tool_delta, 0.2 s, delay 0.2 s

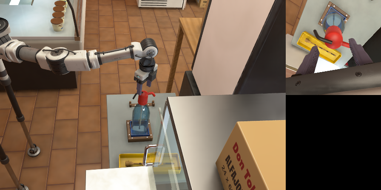R 77 858 902, 0 100 0, 61 0 79, 64. Camera 1196, 6 71 71, 100 -8 0

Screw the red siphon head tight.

R499500500500501388500
